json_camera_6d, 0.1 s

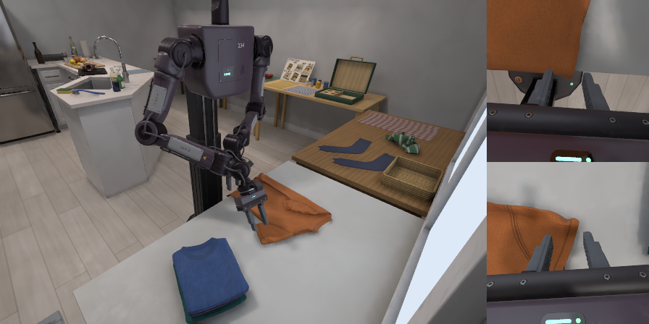R 59 226 860, 33 94 3, -80 30 -53, 42. L -44 104 1060, -2 86 51, -71 35 -61, 40. Base. Camera 691, 2 -86 -51
{"right": {"position": [0.059, 0.226, 0.860], "rotation": [0.506, -0.147, -0.850, -0.798, 0.296, -0.525], "gripper": 0.042}, "left": {"position": [-0.044, 0.104, 1.060], "rotation": [0.708, 0.372, -0.600, -0.706, 0.353, -0.614], "gripper": 0.040}, "base": [0.000, 0.000, 0.000]}

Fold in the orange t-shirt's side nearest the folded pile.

{"right": {"position": [0.064, 0.242, 0.858], "rotation": [0.456, -0.131, -0.880, -0.842, 0.256, -0.475], "gripper": 0.042}, "left": {"position": [-0.047, 0.116, 1.066], "rotation": [0.707, 0.372, -0.601, -0.707, 0.352, -0.614], "gripper": 0.040}, "base": [0.000, 0.000, 0.000]}
